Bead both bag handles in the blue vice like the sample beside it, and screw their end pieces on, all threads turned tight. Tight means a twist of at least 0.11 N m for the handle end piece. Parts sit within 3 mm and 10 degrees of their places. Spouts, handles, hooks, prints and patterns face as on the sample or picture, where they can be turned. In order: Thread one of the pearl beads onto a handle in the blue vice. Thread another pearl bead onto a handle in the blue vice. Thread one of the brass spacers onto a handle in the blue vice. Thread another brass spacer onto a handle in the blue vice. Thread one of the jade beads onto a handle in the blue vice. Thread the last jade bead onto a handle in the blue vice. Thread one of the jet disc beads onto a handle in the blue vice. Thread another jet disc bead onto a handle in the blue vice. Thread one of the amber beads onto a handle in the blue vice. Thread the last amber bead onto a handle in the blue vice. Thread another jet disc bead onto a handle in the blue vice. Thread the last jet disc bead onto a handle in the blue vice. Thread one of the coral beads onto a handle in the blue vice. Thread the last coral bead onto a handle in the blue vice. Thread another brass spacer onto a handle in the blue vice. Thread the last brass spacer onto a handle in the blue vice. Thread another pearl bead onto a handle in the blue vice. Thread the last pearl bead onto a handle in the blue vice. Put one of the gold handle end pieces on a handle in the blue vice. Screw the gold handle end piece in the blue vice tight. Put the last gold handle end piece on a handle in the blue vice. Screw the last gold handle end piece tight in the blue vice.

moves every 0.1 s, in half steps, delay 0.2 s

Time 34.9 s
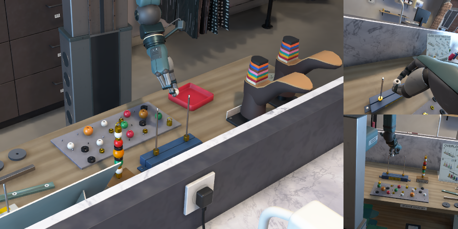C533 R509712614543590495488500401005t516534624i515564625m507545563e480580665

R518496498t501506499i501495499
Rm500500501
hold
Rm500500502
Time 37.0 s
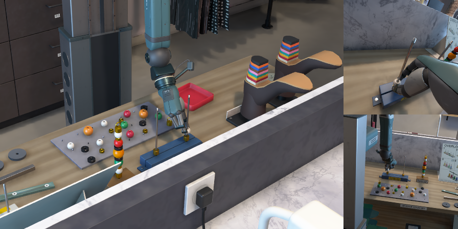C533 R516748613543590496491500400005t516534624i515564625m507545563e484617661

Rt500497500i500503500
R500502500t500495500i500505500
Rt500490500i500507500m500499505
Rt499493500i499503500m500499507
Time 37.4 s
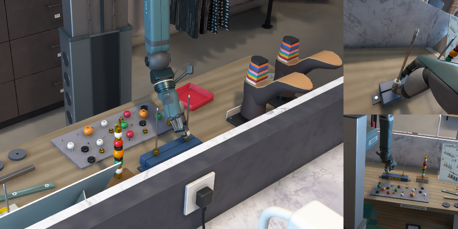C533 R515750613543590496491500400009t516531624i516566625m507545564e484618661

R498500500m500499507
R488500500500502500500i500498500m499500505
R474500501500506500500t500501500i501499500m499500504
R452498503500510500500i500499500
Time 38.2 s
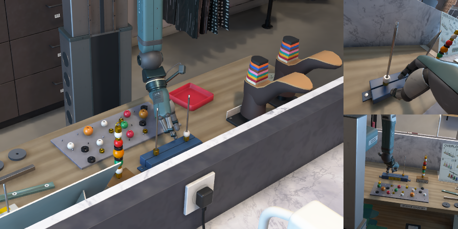C533 R503750614543590493483500401017t515525624i515570625m506543574e477616658

R394502507500522500500
R394502507500522500500
R394502507500522502500
R392500507500524500500
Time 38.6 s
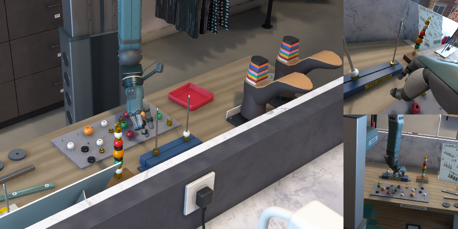C533 R482750615542590486468500405017t515525624i515570625m506543574e463616654

R394500507500524500500
R404500505500522500500
R416502506500518500500
R438500504500514500500
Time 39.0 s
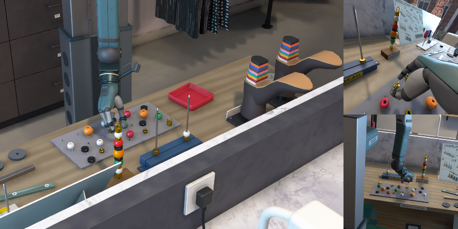C533 R460750616539590479452500412017t515525624i515570625m506543574e449616653

R460500503500508500500
R480500501
hold
R498500500500500500500
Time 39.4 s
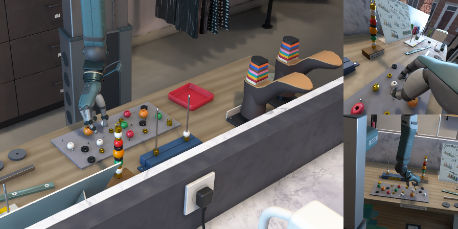C533 R448750617536590476444500417017t515525624i515570625m506543574e443616653

hold
R500500498
R502508492
R502518484
R505532476500498500500
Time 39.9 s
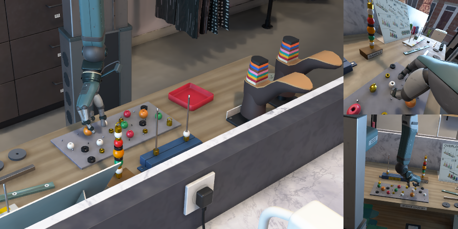C533 R448751616536590475444500417017t515525624i515570625m506543574e442617653

R505540472t500505500i500495500
R504538482
R502528492i500495500
Rt500504500i500495500
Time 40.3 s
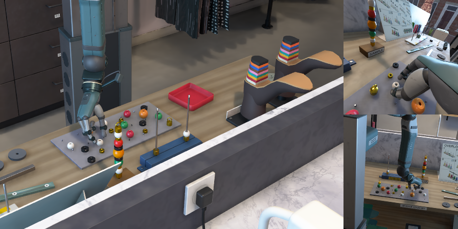C533 R449758611537590476445500417012t516528624i516566625m506543574e443624654

R498504500t499504500i500495500
Ri500494500
Rt500503499i500496499
R500500500t500508497i501492497m500500497
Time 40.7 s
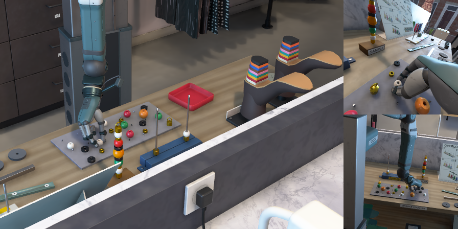C533 R449760611537590476445500417008t516530625i515562626m506543574e443626654

R500488500t501513495i502488495
R502472500t501513496m500500497
R510446494500496500500t500509498i501493498m500500497
R524426491502494500500t500505499i501496499m500500497
R540412483500490500500t500506499m500500497
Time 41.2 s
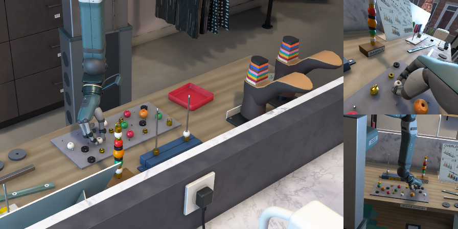C533 R450756611537590476445500416006t516531624i516561625m506544571e444620654

R553408477500488500500t501507498i501494498m500500497
R561410474500486500500t501509498i501492498m500500497
R565412472500486500500t501510497i501491497m500500497
R571416470500486500500t501508498i501492498m500500497
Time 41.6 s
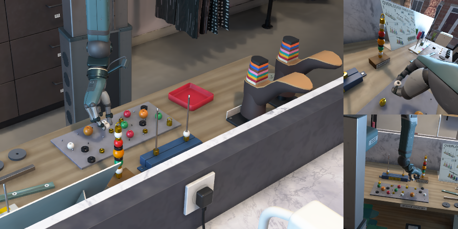C533 R458737607538590479451500413007t515531624i516562625m506544567e450601654

R577420468500486500500t500504499i500495499
R581428468500484500500t501506498i501494498m500501499
R585434466500484500500t501505499
R585448464500486500500t501505499i501495499
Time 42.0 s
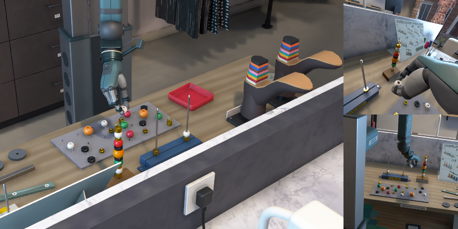C533 R473720601540590483461500408007t515531624i516562626m506544564e459586657

R579466468502486500500i500495499
R561484476500490500500t500507498i500493498
R538496485500494498500t500506498i500494498
R518502494t501505499
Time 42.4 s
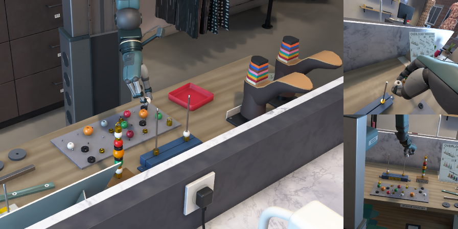C533 R490710594541590488471500404007t516531624i516562625m506545564e467582660

R506500498i501495499m500500501
hold
R500500500t500505499
R500502500
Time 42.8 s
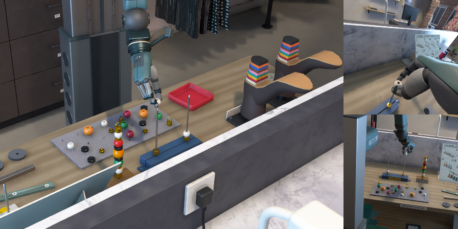C533 R493710593542590488472500404008t516531624i515562625m506545564e468582660

R502506500
R502512500
R502518500
R500522500
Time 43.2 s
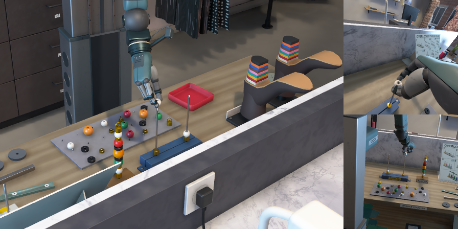C533 R494711593542590488472500404007t516531624i516562626m506545565e468584660

R500530500
R500542500
R500562500
R500580500
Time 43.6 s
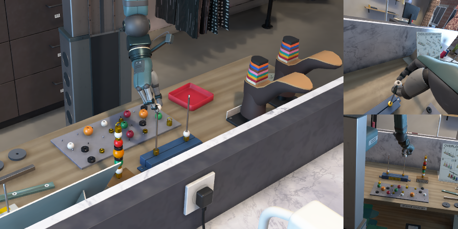C533 R494716593542590488473500404007t516531624i516562626m506545565e469590658

R500590500
R498592500t501506498i501494498
R498586500t501507498i501493498
R498578502t501508498i501491497m500500499
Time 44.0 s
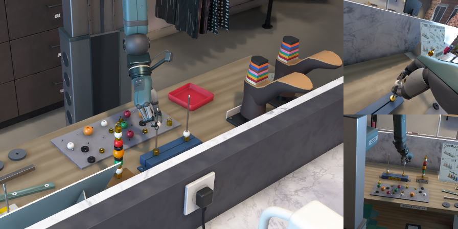C533 R494734593542590489473501404007t515531624i516562626m506545565e469607656

R498556502t501509498i501490497
R498534500t501507498i501492498
R498516500t500502499i500498499
Rt500499500i500501500m500500501
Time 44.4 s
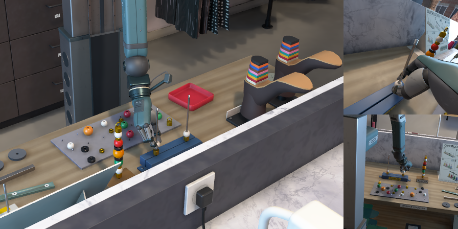C533 R494748593542590488473501404007t515532624i516562625m506545564e469620656

Rt500497500i500503500
Rt500495500i500505500
Rt500493500i500507500m500501503
R500500500t500496500i500505500m500501504
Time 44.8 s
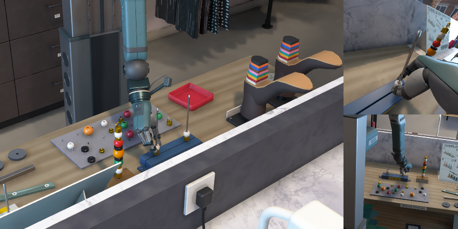C533 R494749593542590488473500404009t516530624i516564625m506545565e469620656

Rm500500502
Rt499496501i499505501m500499501
Rt500485502i499516502m500499502
Rt500474501i500525500m500499504
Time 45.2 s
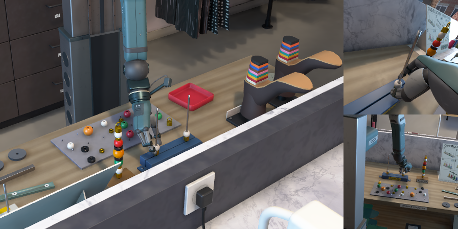C533 R494750593542590488473500404019t515524624i516570625m506545568e469621656

Rt501470499i501526498m500499505
Rt500478497i501519497m500499504
hold
Ri500504499m500500501
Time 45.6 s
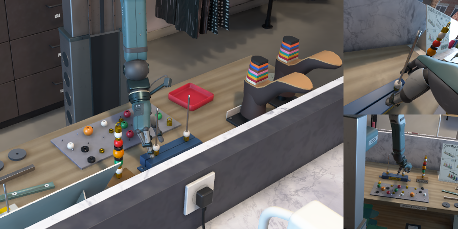C533 R494750593542590488473500404056t515499626i515596626m506544572e469620656

hold
R498500500
R488494504
R476488509500500502500t500510501i499494501
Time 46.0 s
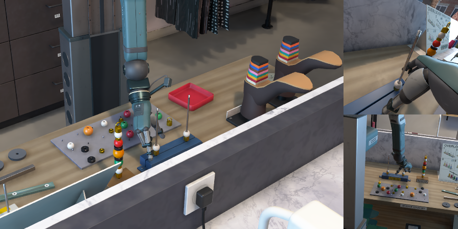C533 R494750593542590488472500404071t515488623i516605624m506543574e469620656

R463482521498492514500t500516500i499487501
R457482535495478526500t500514498i500488500
R467490549493462538500t500511493i500493498
R484504562493450546500t500512486i500491488
